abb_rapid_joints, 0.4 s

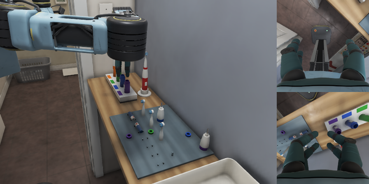R joints 83 70 -84 115 87 -89 12, 435 -284 165, 3 2 -100, 84 54 3, 22, tips 19 -19 131, 19 19 131, -19 19 131, -19 -19 131. L joints 101 11 -79 115 -74 97 16, 283 -35 278, 0 0 -100, 0 -100 0, 112, tips 19 66 131, 19 -66 131, -19 -66 131, -19 66 131. Torso joints 766. Base. Camera -175 -763 494, 73 48 -48, 56 -83 2
T_ROB_R: MoveAbsJ [83.2,69.5,-83.7,115.0,87.3,-88.9,12.3], vmax, fine, tool0;
T_ROB_R: g_MoveTo 21.6;
T_ROB_R: Set_thumb [18.6,-18.8,131.1];
T_ROB_R: Set_index [18.6,19.0,131.1];
T_ROB_R: Set_middle [-18.6,18.8,130.8];
T_ROB_R: Set_ring [-18.6,-18.6,130.8];
T_ROB_L: MoveAbsJ [101.1,11.3,-78.6,115.4,-74.3,97.3,16.2], vmax, fine, tool0;
T_ROB_L: g_MoveTo 111.7;
T_ROB_L: Set_thumb [18.6,66.1,131.0];
T_ROB_L: Set_index [18.6,-66.1,131.0];
T_ROB_L: Set_middle [-18.6,-66.1,131.0];
T_ROB_L: Set_ring [-18.6,66.1,131.0];
Set_torso [766.3];
Set_base [0.0,0.0,0.0];

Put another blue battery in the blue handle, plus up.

T_ROB_R: MoveAbsJ [76.7,90.6,-85.5,122.2,86.0,-81.5,33.9], vmax, fine, tool0;
T_ROB_R: g_MoveTo 22.0;
T_ROB_R: Set_thumb [18.6,-18.6,131.2];
T_ROB_R: Set_index [18.6,18.6,131.2];
T_ROB_R: Set_middle [-18.6,19.1,130.9];
T_ROB_R: Set_ring [-18.6,-18.9,130.9];
T_ROB_L: MoveAbsJ [101.1,11.4,-78.7,115.4,-74.3,97.3,16.1], vmax, fine, tool0;
Set_base [0.1,0.2,0.0];
